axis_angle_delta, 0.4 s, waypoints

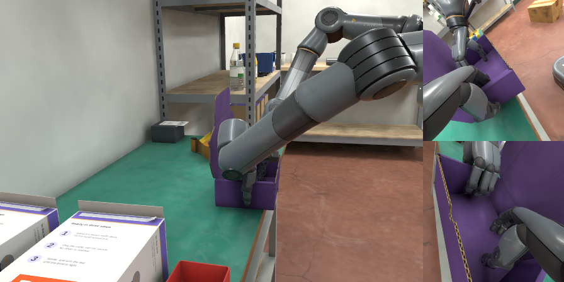R 578 7 779, 0 0 -100, 72 69 0, 53, tips 17 13 123, 27 82 125, 6 84 124, -16 85 121. L 553 166 786, -1 -1 -100, -10 100 -1, 16, tips 17 -36 121, 25 -68 123, 6 -69 123, -15 -69 121. Base. Camera 365 1070 1199, 29 -92 -27, -96 -29 -3

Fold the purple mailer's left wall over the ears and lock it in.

right position: -0.2 -0.2 -0.7; rotation: -0.49 0.85 0.19 0.3; gripper: 5.8; thumb: 0.0 -0.3 0.1; index: 0.0 0.2 0.1; middle: 0.0 -0.1 0.0; ring: 0.0 0.0 0.0
left position: 0.1 -0.2 0.2; rotation: -0.99 -0.04 -0.17 2.8; gripper: 0.0; thumb: 0.4 -2.4 -0.9; index: -0.1 1.4 -0.3; middle: 0.0 0.7 -0.1; ring: 0.0 0.5 -0.1
base: 0.0 0.0 0.0
